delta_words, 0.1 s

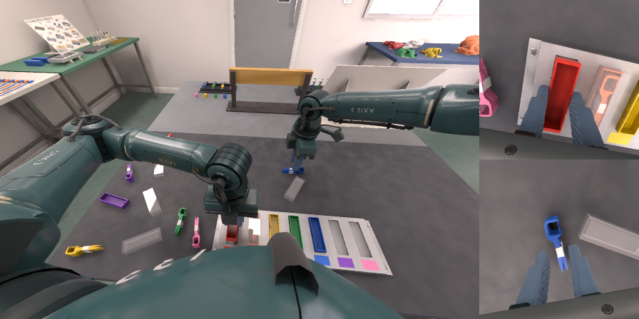R 184 418 388, 0 100 -1, -3 -1 -100, 23. L -16 421 192, 0 100 1, 100 0 -9, 25. Base. Head 13 46. Camera 468, 0 72 70, 100 0 0

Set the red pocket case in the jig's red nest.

R left 3 down 10 away 1 tipaway 0 L down 11 near 2 tipaway 0 close 6 B500500500
